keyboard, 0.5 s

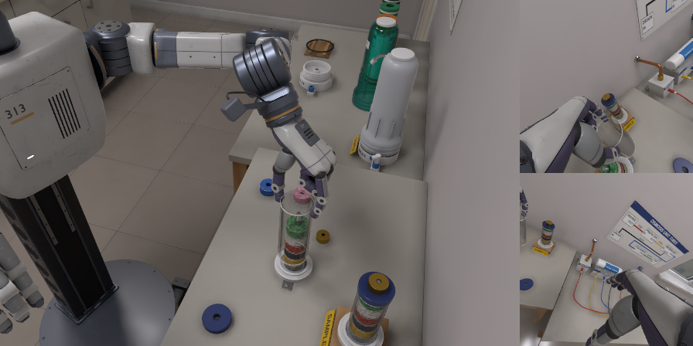R -274 384 254, 0 100 0, 81 0 -58, 96, tips 15 -12 123, 21 106 124, 4 106 125, -13 107 122, -28 104 102. L 66 511 474, -10 98 -16, -84 0 54, 33, tips 15 -14 124, 15 -77 125, 7 -45 63, -10 -42 56, -22 -41 51. Base. Camera 800, 0 68 73, 100 -1 0

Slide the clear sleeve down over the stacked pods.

L> d13 r29 w64 x15
